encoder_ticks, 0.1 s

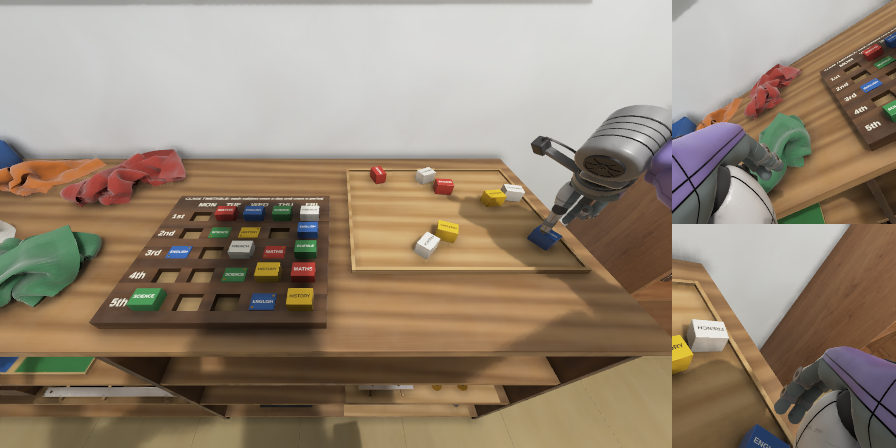R joints 145 85 -117 108 53 -87 95, 462 -511 874, 0 0 -100, 35 -94 0, 50, tips 15 15 124, 24 79 126, 7 79 125, -10 40 66. L joints 7 57 78 125 84 -107 2, 300 474 993, 0 0 -100, -100 0 0, 96, tips 15 12 123, 21 -106 124, 4 -106 125, -13 -107 122. Torso joints 326. Base. Head -10 44. Camera 194 -15 1210, 70 -13 -70, -18 -98 0
3696,3020,718,3280,2651,1061,3130,50,15,15,124,24,79,126,7,79,125,-10,40,66,2133,2693,2935,3465,3004,825,2070,96,15,12,123,21,-106,124,4,-106,125,-13,-107,122,326,0,0,2048,1931,2553

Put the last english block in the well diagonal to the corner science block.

3687,3023,715,3272,2643,1075,3129,50,15,14,124,24,80,126,7,79,125,-10,41,65,2132,2693,2935,3465,3004,825,2070,96,15,12,123,21,-106,124,4,-106,125,-13,-107,122,326,0,0,2048,1932,2553
